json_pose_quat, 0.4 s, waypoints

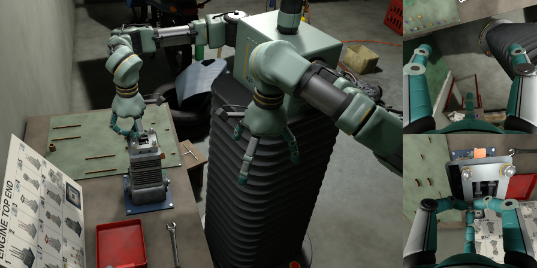R 492 -85 231, 0 0 -100, 79 62 0, 12, tips 0 -14 132, 12 7 133, -11 7 133. L 339 302 386, 0 0 -100, 0 -100 0, 142, tips 0 82 147, 71 -41 147, -71 -41 147. Base. Camera 790 778 971, -41 -66 -63, -86 51 3
{"right": {"position": [0.492, -0.085, 0.231], "rotation": [0.001, -0.438, -0.899, 0.001], "gripper": 0.012, "thumb": [0.000, -0.014, 0.132], "index": [0.012, 0.007, 0.133], "middle": [-0.011, 0.007, 0.133]}, "left": {"position": [0.339, 0.302, 0.386], "rotation": [0.001, 1.000, 0.001, -0.001], "gripper": 0.142, "thumb": [0.000, 0.082, 0.147], "index": [0.071, -0.041, 0.147], "middle": [-0.071, -0.041, 0.147]}, "base": [0.000, 0.000, 0.000]}

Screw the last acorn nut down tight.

{"right": {"position": [0.492, -0.085, 0.235], "rotation": [0.001, -0.068, -0.998, 0.003], "gripper": 0.019, "thumb": [0.000, -0.017, 0.132], "index": [0.016, 0.009, 0.133], "middle": [-0.016, 0.009, 0.133]}, "left": {"position": [0.339, 0.301, 0.386], "rotation": [0.000, 1.000, 0.001, -0.001]}, "base": [0.000, 0.000, 0.001]}
